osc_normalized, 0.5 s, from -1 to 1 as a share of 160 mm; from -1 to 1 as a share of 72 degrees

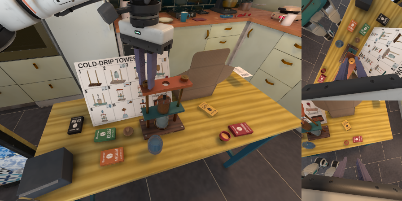R 343 -339 293, 21 2 -98, 7 -100 0, 39. L 458 68 280, 0 0 -100, 50 87 0, 25. Base. Head 8 46. Camera 149 11 521, 69 10 -72, 14 -99 0

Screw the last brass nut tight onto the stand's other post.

[0.000, 0.000, 0.000, 0.000, 0.000, 0.000, 0.40, 0.000, 0.000, 0.000, 0.004, 0.003, -0.039, 0.69, 0.000, 0.000, 0.000, 0.000, 0.000]
